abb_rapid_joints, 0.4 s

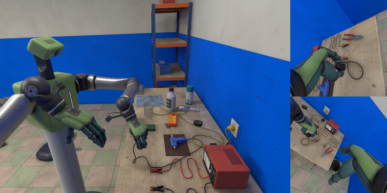R joints 80 47 -43 101 77 -96 17, 554 -230 1232, 0 0 -100, 88 47 0, 96, tips 15 -12 123, 21 106 124, 4 106 125, -13 107 122, -28 104 102. L joints 85 29 -86 99 54 -71 44, 599 41 1031, 7 15 -99, -89 46 0, 27, tips 14 -24 124, 24 -65 125, 7 -67 125, -10 -42 56, -22 -42 51. Camera 959 -542 1583, -44 81 -39, 88 46 -4
T_ROB_R: MoveAbsJ [80.1,47.4,-42.6,100.9,77.0,-95.7,17.2], vmax, fine, tool0;
T_ROB_R: g_MoveTo 96.0;
T_ROB_R: Set_thumb [15.0,-12.0,123.1];
T_ROB_R: Set_index [21.1,105.6,124.2];
T_ROB_R: Set_middle [4.0,106.3,125.3];
T_ROB_R: Set_ring [-12.5,106.7,121.6];
T_ROB_R: Set_little [-28.1,104.4,102.2];
T_ROB_L: MoveAbsJ [84.7,28.7,-85.5,98.7,53.6,-71.5,44.1], vmax, fine, tool0;
T_ROB_L: g_MoveTo 27.1;
T_ROB_L: Set_thumb [14.4,-24.0,124.4];
T_ROB_L: Set_index [24.4,-65.1,125.3];
T_ROB_L: Set_middle [6.7,-67.2,125.4];
T_ROB_L: Set_ring [-10.4,-42.1,56.2];
T_ROB_L: Set_little [-22.0,-41.9,50.9];

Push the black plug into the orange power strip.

T_ROB_L: MoveAbsJ [83.9,43.0,-84.6,105.6,59.3,-65.2,32.4], vmax, fine, tool0;
T_ROB_L: g_MoveTo 12.2;
T_ROB_L: Set_thumb [19.0,-63.6,107.8];
T_ROB_L: Set_index [21.0,-45.2,117.7];
T_ROB_L: Set_middle [5.6,-48.3,116.8];
T_ROB_L: Set_ring [-10.6,-42.3,56.0];
T_ROB_L: Set_little [-21.6,-41.9,50.8];
